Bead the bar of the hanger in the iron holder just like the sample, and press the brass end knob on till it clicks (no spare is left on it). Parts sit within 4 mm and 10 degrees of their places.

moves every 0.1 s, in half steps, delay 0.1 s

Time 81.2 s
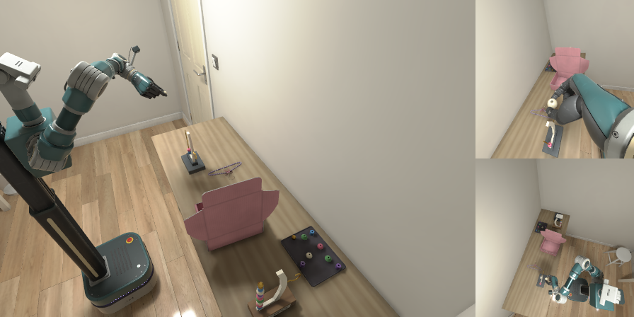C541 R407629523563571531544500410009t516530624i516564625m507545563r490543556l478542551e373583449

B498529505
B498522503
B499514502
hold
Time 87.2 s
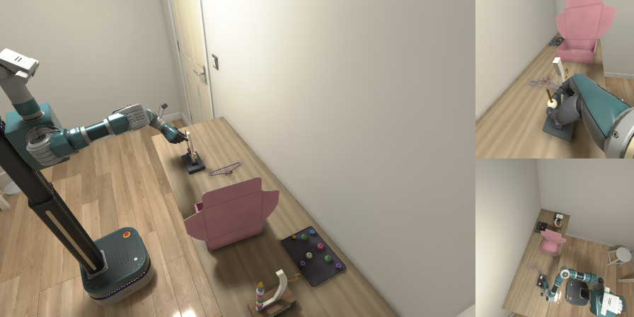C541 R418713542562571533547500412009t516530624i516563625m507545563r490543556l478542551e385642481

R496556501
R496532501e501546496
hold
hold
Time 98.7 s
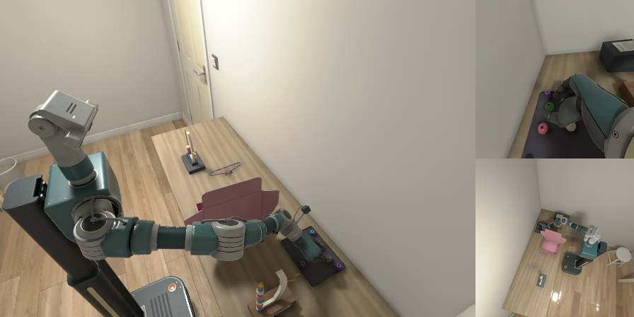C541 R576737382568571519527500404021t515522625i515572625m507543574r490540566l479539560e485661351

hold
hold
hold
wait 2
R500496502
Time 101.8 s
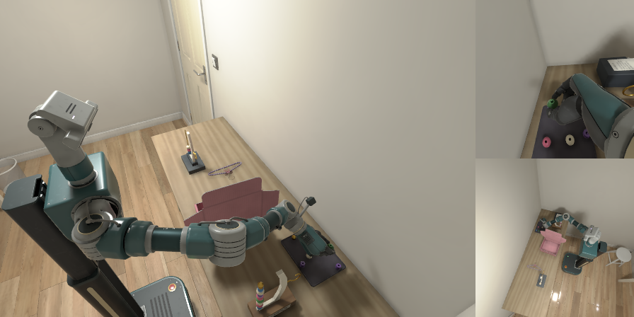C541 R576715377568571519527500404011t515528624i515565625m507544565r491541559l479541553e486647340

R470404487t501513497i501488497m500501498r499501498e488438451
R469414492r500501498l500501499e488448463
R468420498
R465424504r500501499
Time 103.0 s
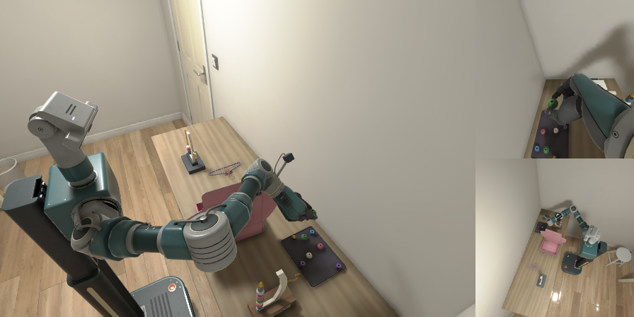C541 R552670383568570520529500404011t515529624i515566625m507545563r490543556l478542551e480619325

R426440560500498500500e492460531
R421436567
R419434569
R419436569
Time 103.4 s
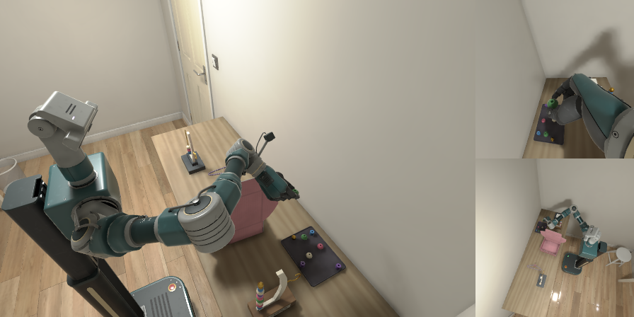C541 R538658395568570521530500405011t515529624i515566625m507545563r490543556l478542551e479612331

R419434569502498502500e474438556
R419436569e456418563
R419432569e446412565
R419434569t501510497i502489497e443424567
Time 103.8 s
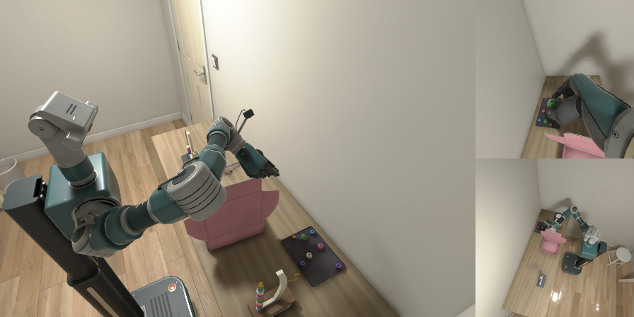C541 R522645408567571522531500405011t515529624i515566625m507545563r490543556l478542551e473599342

R419434567500498500500t501506498i501493498e437428566
R424438564t501505499i501494499m500500501r500500501l500499501e443444559
R429444556m500500502
R448460542t500506499i501495499r500499502
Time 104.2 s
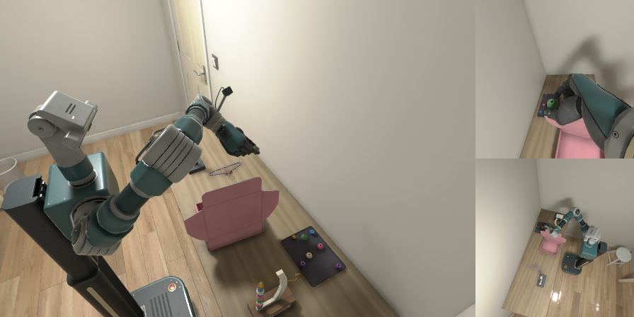C541 R506632421567571522531500405012t516528624i515566625m507545563r490543557l478542552e461585354

R474480522m500500502l501499501
Ri501494498
hold
hold
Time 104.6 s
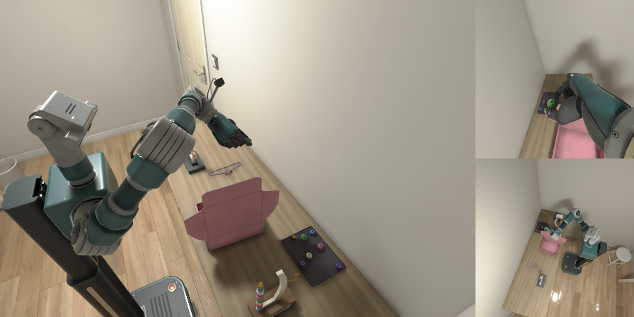C541 R502629425567571522532500405012t515528624i515566625m507544565r490542558l479540553e458583359

Ri500495499
hold
R495500503
hold
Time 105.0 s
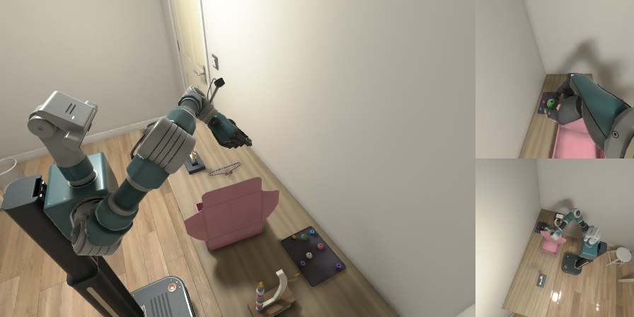C541 R502629425567571522532500405012t515528624i515566625m507544566r490542558l479540553e458583359

hold
R496498501
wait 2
B499502500
B498507501
B495516503
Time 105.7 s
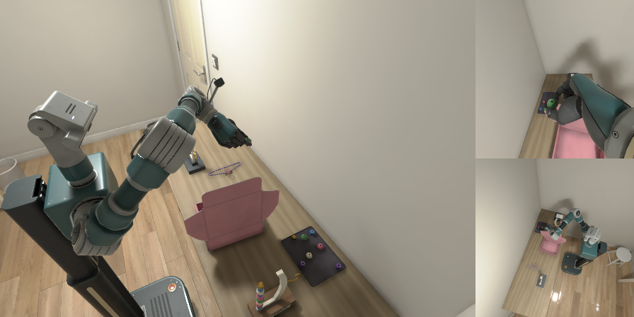C541 R502629425567571522532500405012t515528624i515566625m507544566r490542558l479540553e458583359

B492525505
B489534507
B486541509
B484548510
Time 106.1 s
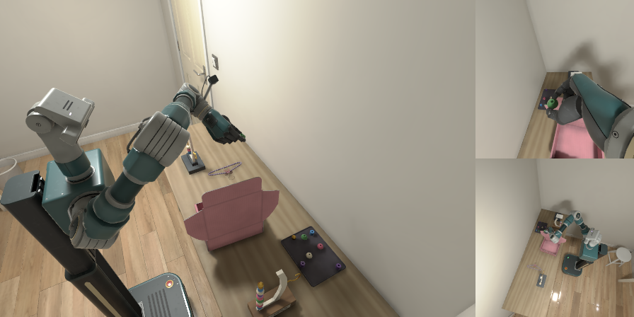C541 R495629433567571523533500406012t515528624i515566625m507544566r490542558l479540553e452583367

B481554511
B480560512
B478565513
B477568514
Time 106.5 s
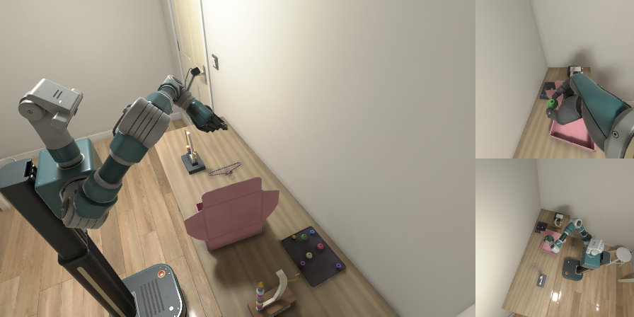C541 R478629453566571525536500407012t515528624i515566625m507544566r490542558l479540553e436583385

B476570514
B476572515
B476573514
B476572515
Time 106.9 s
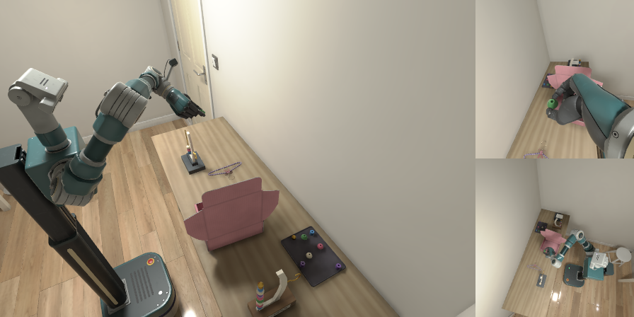C541 R451629481565571528540500408012t515528624i515566625m507544566r490542558l479540553e410583415

B476570514
B477567514
B479563513
B481558512
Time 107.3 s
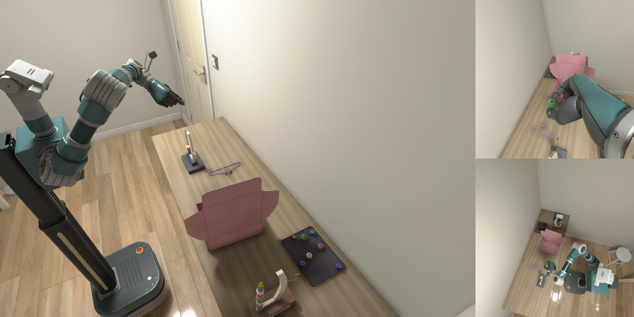C541 R426629505564571530543500410012t515528624i515566625m507544566r490542558l479540553e388583437

B482552511
B484546509
B487539508
B490532506
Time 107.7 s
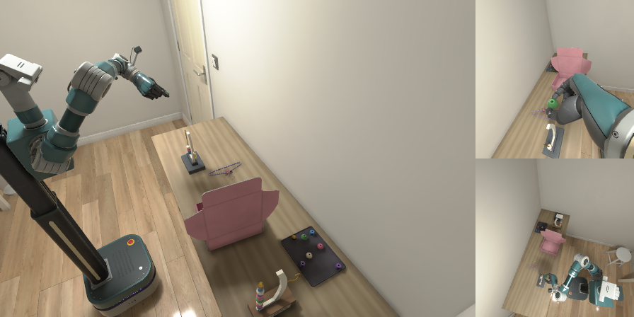C541 R407629523563571532546500411012t515528624i515566625m507544566r490542558l479540553e373583452

B493523504
B495514503
hold
hold
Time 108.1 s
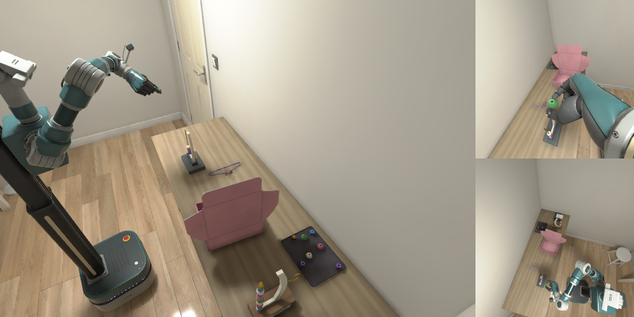C541 R399629530562571533547500412012t515528624i515566625m507544566r490542558l479540553e367583457

hold
hold
hold
hold
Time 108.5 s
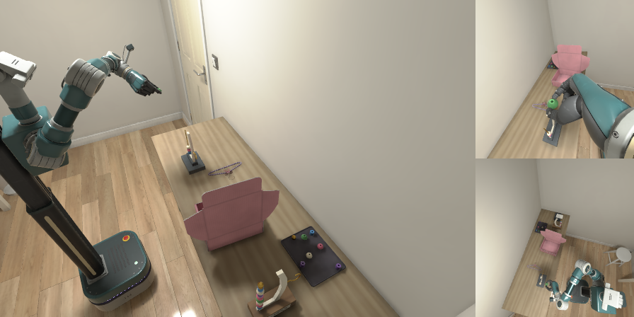C541 R400629529562571533547500412012t515528624i515566625m507544566r490542558l479540553e367583457

hold
hold
hold
R501530504
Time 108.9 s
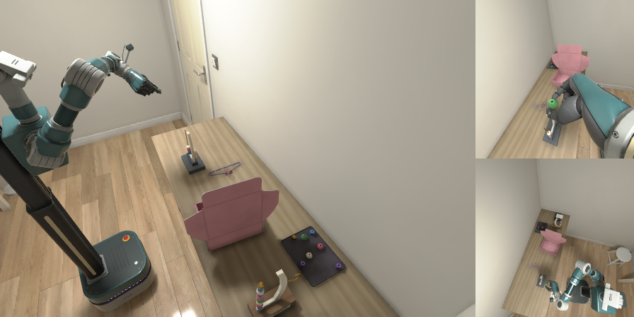C541 R399629529562571533547500412012t515528624i515566625m507544566r490542558l479540553e367583457

R505564510
R510598514
R514610515
R512616515
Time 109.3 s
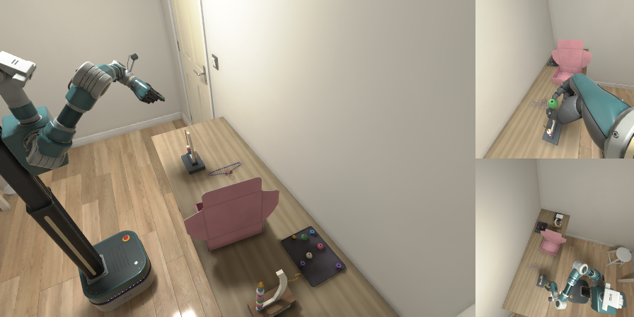C541 R401643531562571533547500412012t515528624i515566625m507544566r490542558l479540553e370587460

R512616515
R511616517
R514616515e518558545
R512612515501498498500i501493499e519564541
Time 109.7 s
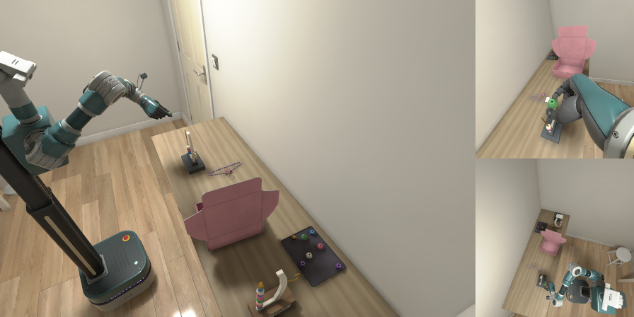C541 R405666534562571533547500412012t515528624i515566625m507544566r490542558l479540553e376598468

R510606514e528580533
R509588512t500508498i502492498l500501500e527576525
R506564508t499506499i501494499
R501532504500500500500i501494498
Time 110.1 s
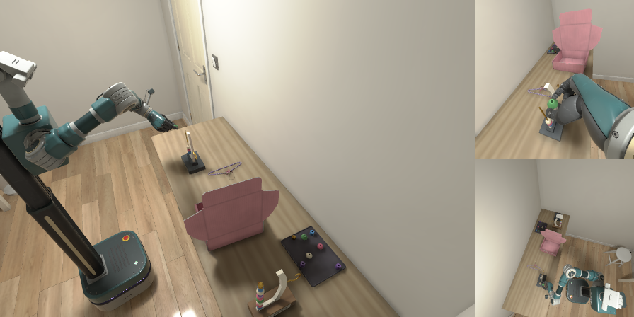C541 R408687537562570534547500412012t515528624i516566625m507544566r490542558l478541553e381614476

Rt500506499
hold
Rt501506498i500495499
hold
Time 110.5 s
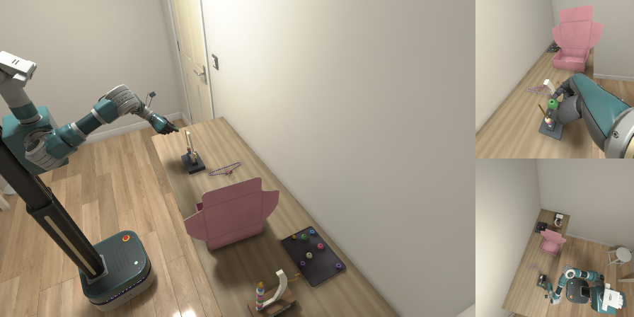C541 R407689537562571534547500412012t514528625i515565625m507544566r490542558l478541553e381615477

hold
hold
R500498500
hold
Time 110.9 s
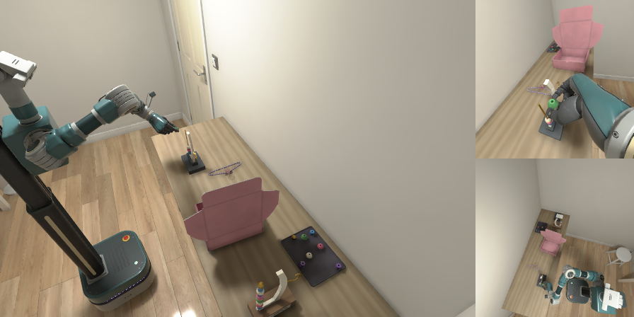C541 R408689537562571534547500412012t515529624i515566625m507544566r490542558l478541553e381615477

hold
R496500499
hold
hold
R509498510
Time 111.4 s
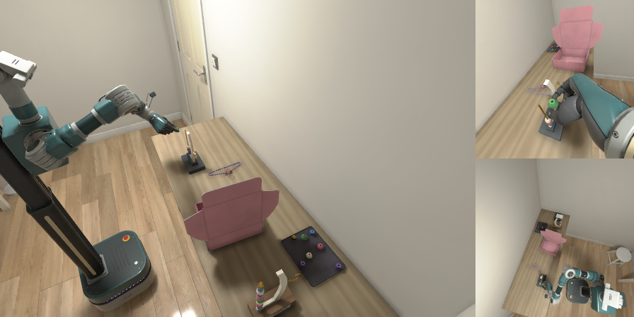C541 R408689537562571534547500412012t515529624i515566625m507544566r490542558l478541553e381615476

R521500518e508522503
R530500523e512534502
R529502521e511534504
R525500520
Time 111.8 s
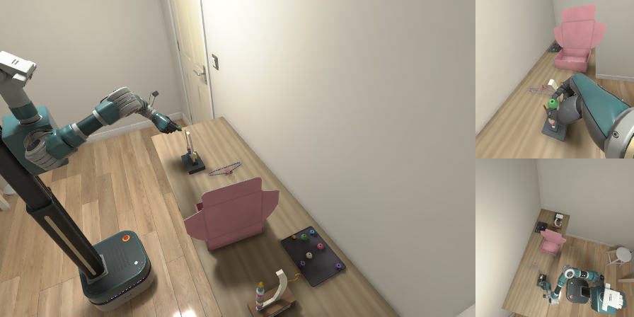C541 R412689540562571533547500412012t515529624i515566625m507544566r490542558l478541553e382618477

R516502514
R509504510
R506506502t502505499i501494499
R503508499
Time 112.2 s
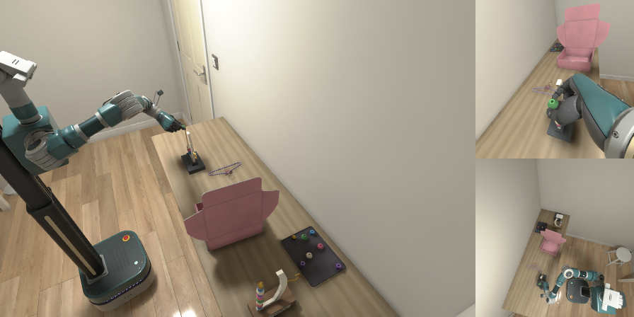C541 R416689543562571533547500412012t515529624i515566625m507544566r490542558l478541553e383621478

R503508499
R502508501
R502508501
R500506500
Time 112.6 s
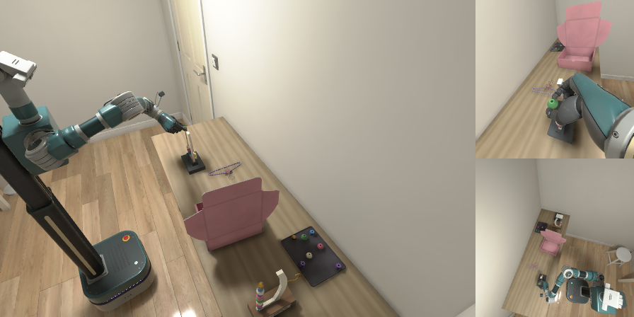C541 R417691543562571534547500412012t516528624i515566625m507544566r490542558l478541553e383622478

R498504499
hold
hold
hold
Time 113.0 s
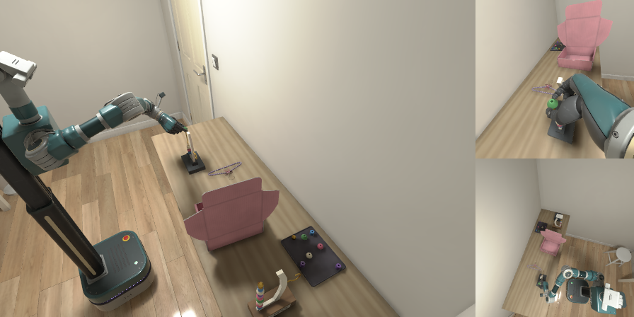C541 R418692543562571534547500412012t516528624i515566625m507544566r490542558l478541553e383623478

R496518501e506524502
R496540501e512548502
R496566499t499506499i501493498
R496576501t499505499i501494499
R494582500e505574510
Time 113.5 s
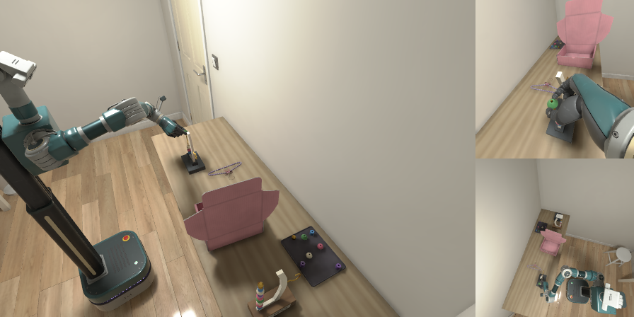C541 R418699542562571534547500412012t516528624i515566625m507544566r490542558l478541553e385629478

R494578500t500506499e504574508
R497566497e502562505
R497546501e497538509
R496524501
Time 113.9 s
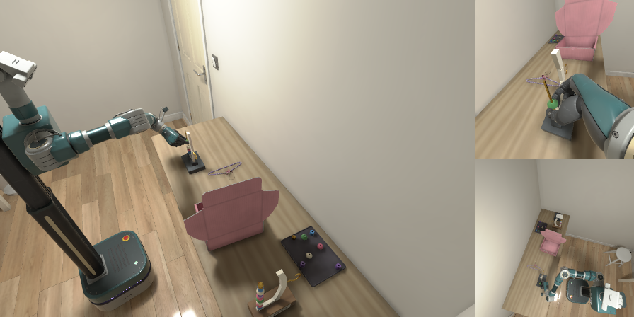C541 R417716543562571533547500412012t515528624i515566626m507544566r490542558l478541553e385644480

hold
hold
R498498499
hold
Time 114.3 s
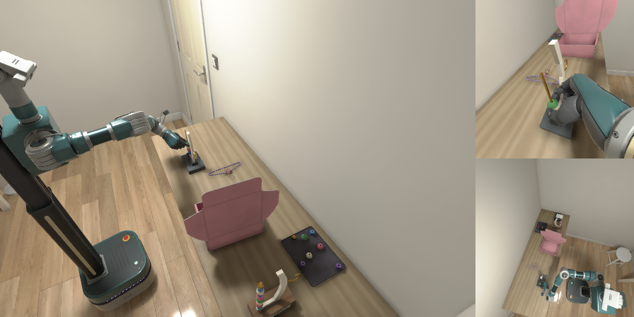C541 R417718543562571534547500412012t515528624i515566626m507544566r490542558l478541553e385645480

R497500501498500499500t500503499i500497499
Rt500501500i500500501
R496502501t500499500i500501500
R498500499t500498500i500501500
Rt500497500i500502499
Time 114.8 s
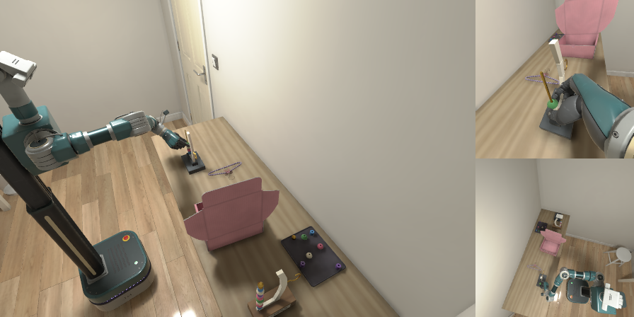C541 R417718543562571533547500412013t515527624i515567626m507544566r490542558l478541553e385645481

Rt500497500i500503500
Rt500497500i500504500m500500501r500500501l500500501
R492498499i500502500m500499505r500498503l500500502
R474492489t500499500m499500506r500497504l501498505
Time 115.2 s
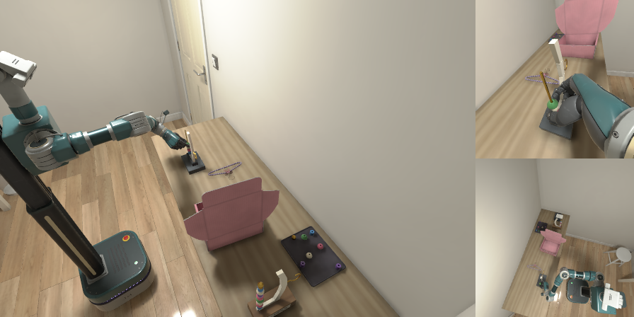C541 R417718543562571533547500412018t515524624i515570626m507544566r490542558l478541553e385645481

R455484478m499500506r500498504
R453474472m500499503r500500502
R462464476m500500502r500500502l500500502
R476448479m500500502r500500502l500500502
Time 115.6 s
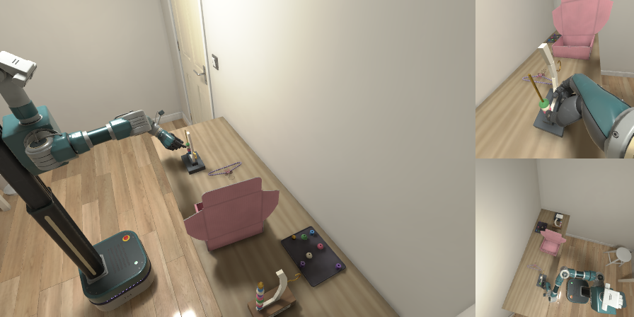C541 R410715538563571533547500412019t515523624i515571626m506543573r490539563l479539558e386641478

R485430478r500500502
R495408477
R502392477r500501501
R509384480
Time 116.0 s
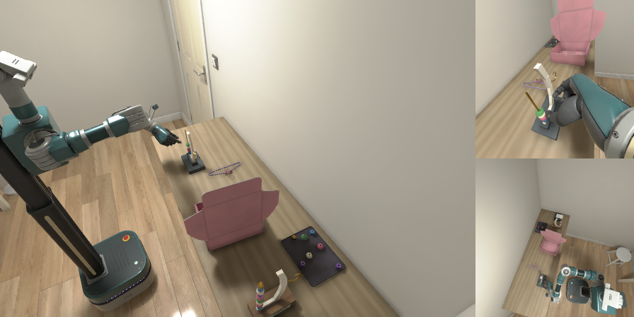C541 R408702534562571533547500412019t515523624i515571626m506544574r490539565l479539560e388633474

R515380482e491404461
R520380486e483404464
R523378489500500500500e482416462
R529382491e479424463
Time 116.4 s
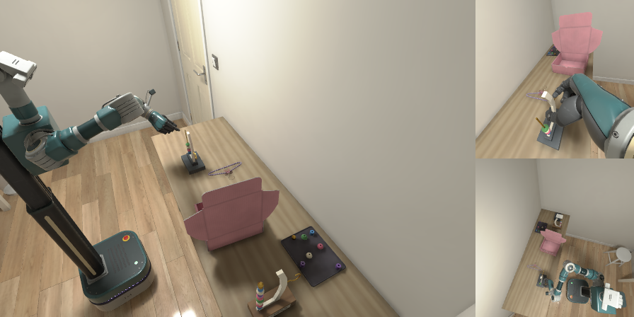C541 R411679530563570534548500412019t515523624i515571626m506544574r490540566l479539560e387615465

R534382495e475428468
R535382498e477440470
R535386498
R533394497
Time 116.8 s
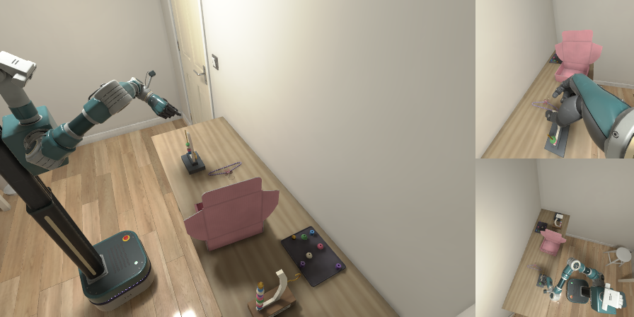C541 R418656529562571534548500412019t515523624i515571626m506544574r490540566l479539560e383601458

R528410499
R515444501
hold
hold
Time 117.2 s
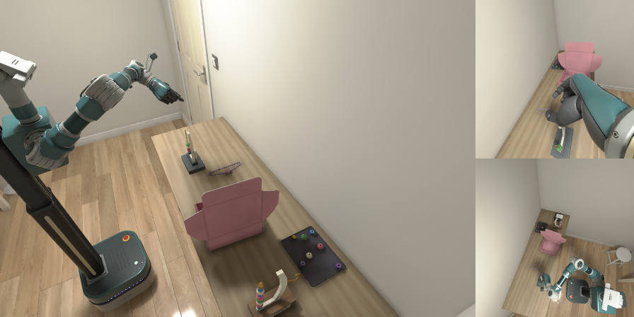C541 R424638529562571534548500412019t515523624i515571626m506544574r490540566l479539560e380595455

hold
R496500499
B501498500
B502494499
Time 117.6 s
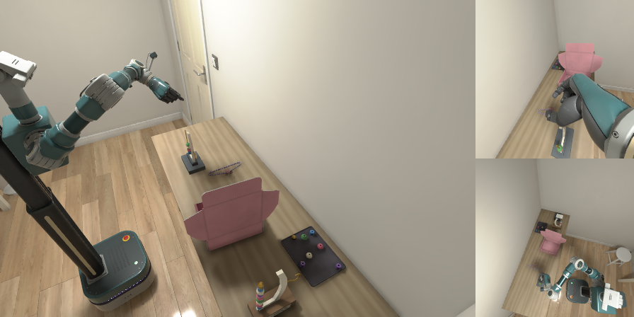C541 R424638529562571534548500412019t515523624i515571626m506544574r490540566l479539560e380595455

B505487497
B507480496
B510473494
B512467493
